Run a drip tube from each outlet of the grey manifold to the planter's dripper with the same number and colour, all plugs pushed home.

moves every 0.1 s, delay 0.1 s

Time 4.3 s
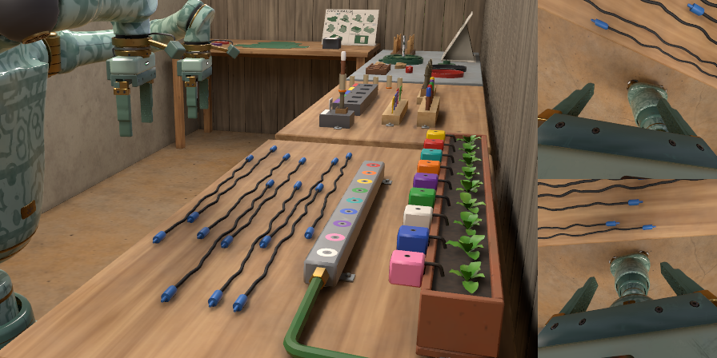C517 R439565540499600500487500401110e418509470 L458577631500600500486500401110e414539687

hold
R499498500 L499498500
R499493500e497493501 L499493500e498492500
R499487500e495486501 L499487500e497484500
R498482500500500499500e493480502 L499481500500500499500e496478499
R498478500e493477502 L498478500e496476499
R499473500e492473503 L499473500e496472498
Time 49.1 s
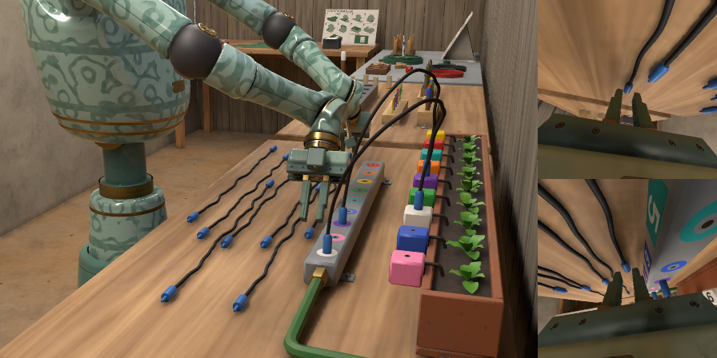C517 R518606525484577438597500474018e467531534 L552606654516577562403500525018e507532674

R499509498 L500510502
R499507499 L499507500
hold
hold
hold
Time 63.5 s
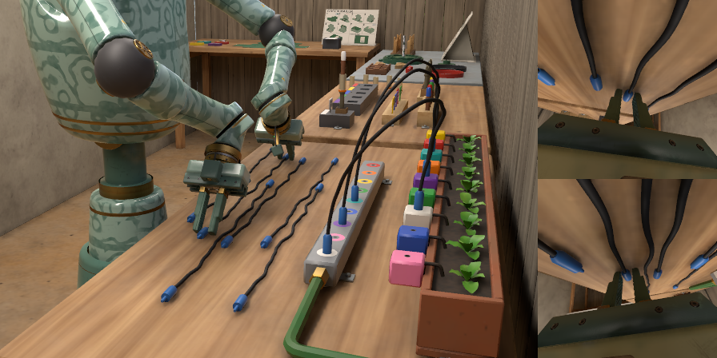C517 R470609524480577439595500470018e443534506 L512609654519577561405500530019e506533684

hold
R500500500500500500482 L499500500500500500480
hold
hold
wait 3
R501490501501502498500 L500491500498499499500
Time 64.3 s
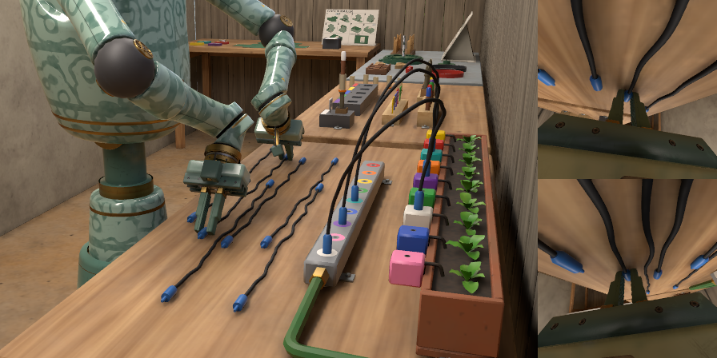C517 R470609524480577439595500470012e443534506 L511609654519577561405500530012e506533684

R503478502503504495500 L501482499495497498500
R508466503505507491500 L503472496491495497500
R514460504507510489500 L505467493488493497500e506481521
R521458506508511487500 L507464490485492496500
R526461508508511486500 L508466488485491496500
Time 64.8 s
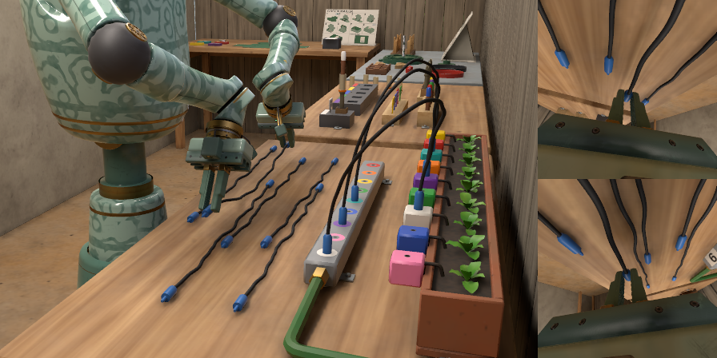C517 R475595525485584448591490459012e442523498 L513597651518584551403508522012e509525693

R529464509508511486500 L511468485485491496500
R532467509508511486500 L512471483485492496500
R535470510508511486500 L513473481485492496500
R536472512508511486500e508493502 L515474479485491495500
R537474512508511485500 L516476477485491495500
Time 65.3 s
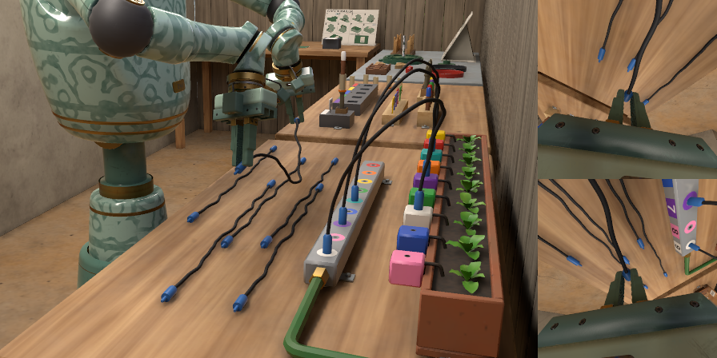C517 R491577530499593462576476439012e446515496 L519581642519594529402519503012e511517699

R539475512508511485500 L516478475484492496500
R540477512508511485500 L517480474484492496500
R540479512508511485500 L518482474485492495500
R541481512508511485500 L518485473485492495500
R542482513508510485500 L518487472484492496500
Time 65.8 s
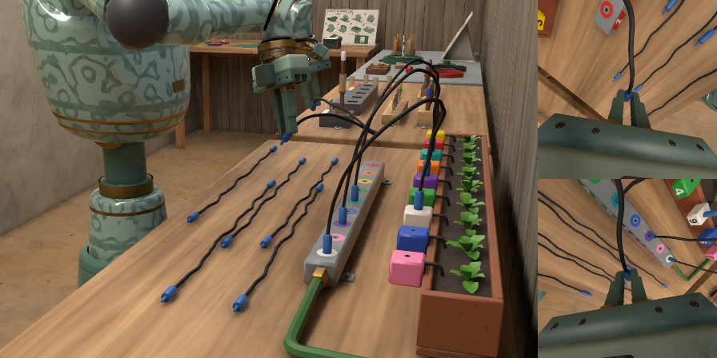C517 R512565537517595474554469421012e452514500 L528571629523597505405524481012e511515698

R543484513508510485500 L519489471484491496500
R542486513508511485500 L519491472485491495500
R543488513508511485500 L519494471485492495500
R544490514507511485500 L519497470484492495500e496516492
R544493514507510485500 L519501470484492495500
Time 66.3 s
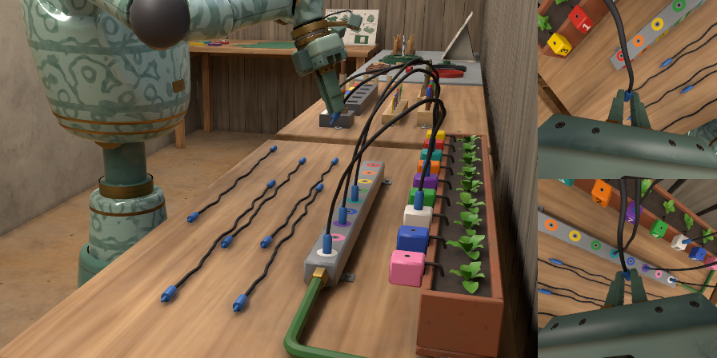C517 R535557543537591483528471408012e460515508 L538566613531593482411522460012e511520694

R544495514508510485500 L519504471484492495500
R544498514508511485500 L519508472485491495500
R544501514508511484500 L518512472485491495500
R543506514507510484500 L517517475484492495500
R542511513507510485500 L515521477484492495500
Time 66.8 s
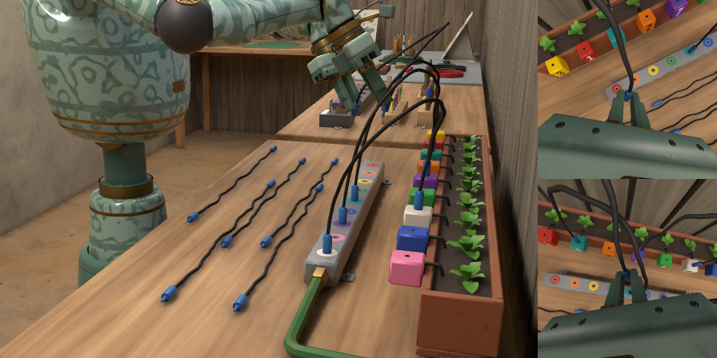C517 R559556551556582486503482402012e468519520 L548570598542583463420515441012e507529688

R538519513507511485500 L512527481485492495500
R534525511508511485500 L509531485485491495500
R525530508507509486500 L506531490486492495500
R515531506505507489500 L502529494489494496500
R507528503503505492500 L500524498493496498500
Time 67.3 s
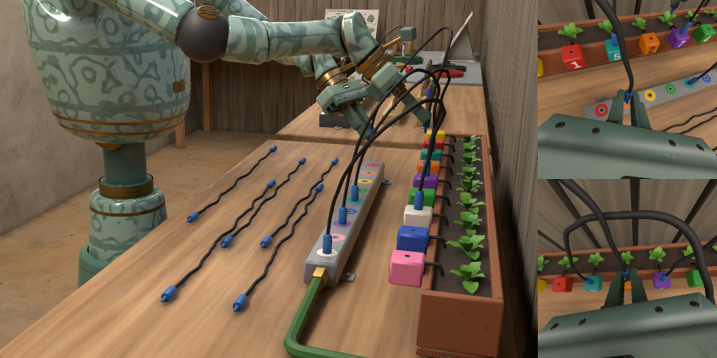C517 R577567556572568484481497402012e471525535 L554583589554568450430503428012e499541685

R502521501 L499518500497498499500
R499512500 L499510500
R499504501500500499500
hold
hold
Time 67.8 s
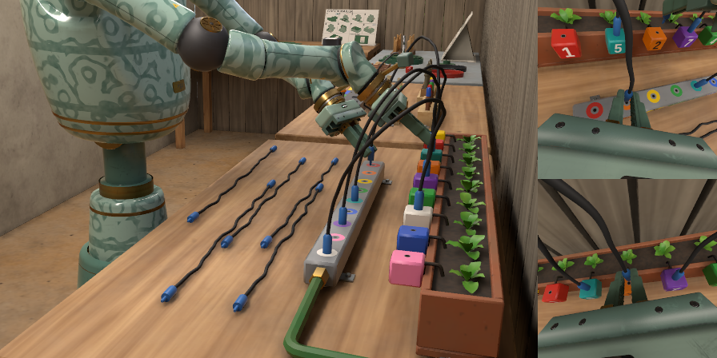C517 R578575557575564483478500403012e471528538 L554590589556565448432500426012e496544684

hold
hold
R499500502 L498501497
R499502503 L497502495
R500505503 L497504496
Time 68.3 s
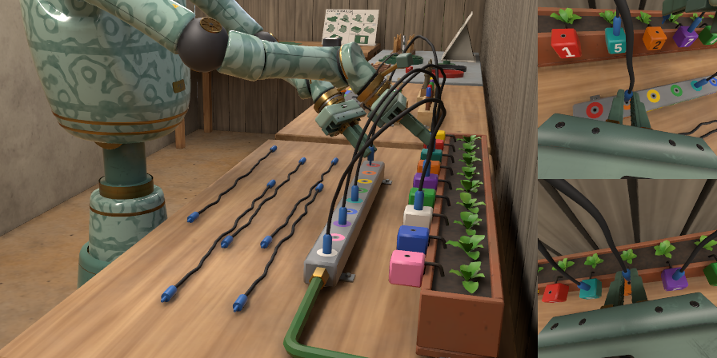C517 R578575557575564483478500403012e471528538 L554590588556565449432500426012e496544683

R500508501 L499506499
R499509500 L499507500
R499508500 L499507500
R499507500 L499506500
R499506500 L500506501
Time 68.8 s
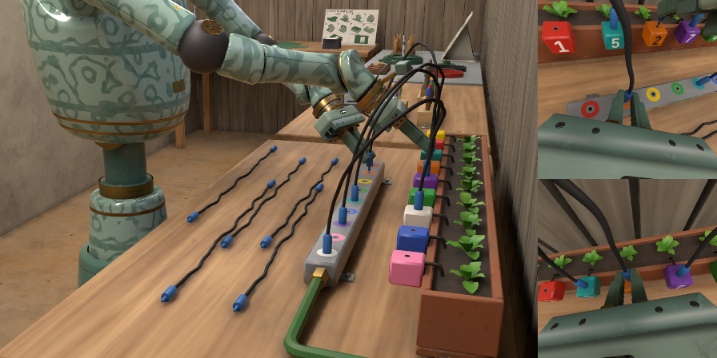C517 R578579558575564483478500403012e471529540 L553593587556565448432500426012e495545682

R500506500 L500506501
R500508499 L500507500
R500510499 L500509500500500500500
R500512499 L500510501
R500513499 L500511501
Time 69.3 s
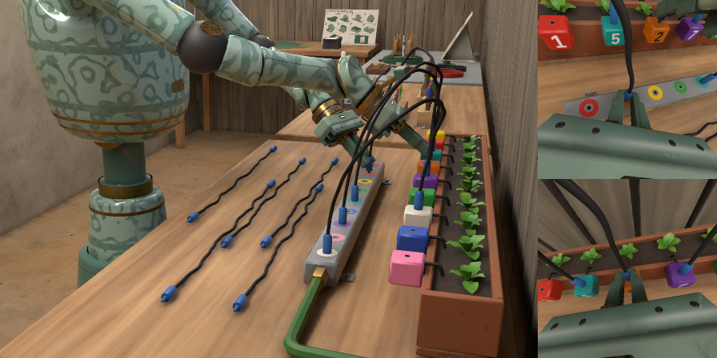C517 R578581558576563483478500403012e471529542 L553595587557563448432500426012e494546682

R500515499 L500514501
R500518498 L500516501
R500520498 L500516501
R500522498 L500518501
R500523498 L500520501
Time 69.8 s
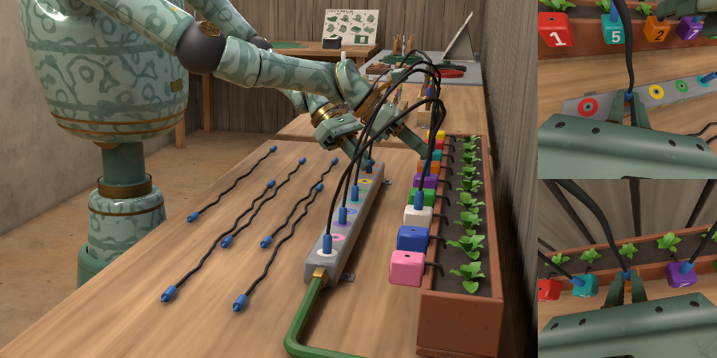C517 R577582558577561482478500402012e471530542 L553597587558562447432500426012e493547681

R500522498
R500521498
R500514498 L500514500
R500508499 L500507500e506495500
R500502499 L500502500
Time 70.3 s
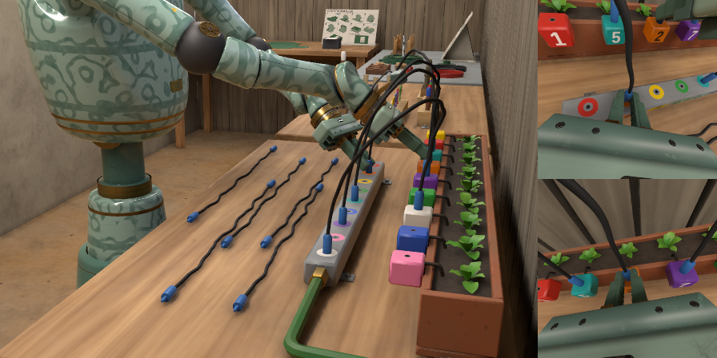C517 R578582558577562482478500402012e470530542 L553597587558562447432500426012e494547682

R500498500e503494497 L500497500
R500497500
L499496500
hold
hold
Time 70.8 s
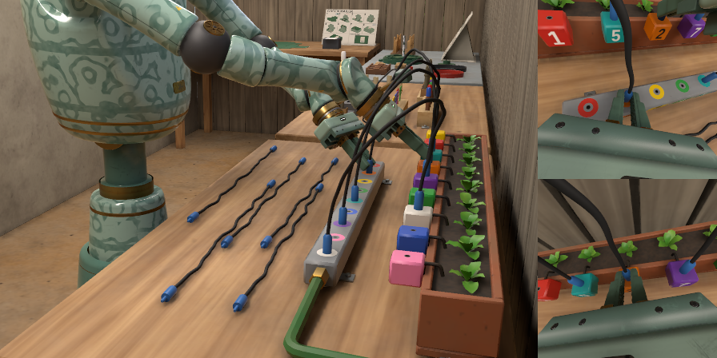C517 R578582558574565483478500403012e471529541 L553597587556565448432500426012e495546682

R499498500500500500516 L499497500500500500516
hold
hold
R497500500 L498497501499500499500
L497497502
